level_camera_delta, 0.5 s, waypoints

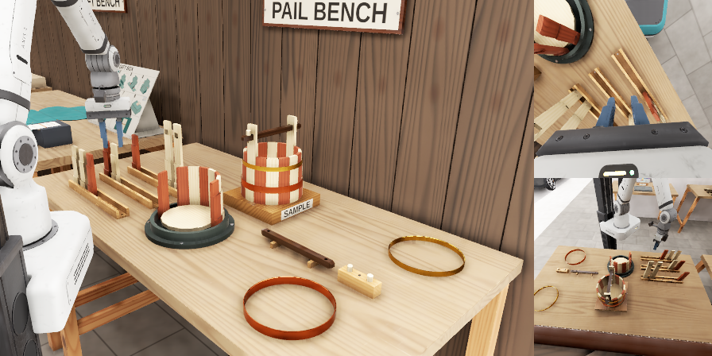R -416 361 1240, 1 100 1, -98 2 -21, 28. Base. Camera 547, 0 35 94, 100 -1 0

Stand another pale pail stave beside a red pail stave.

R373530592499438501500 B500500500
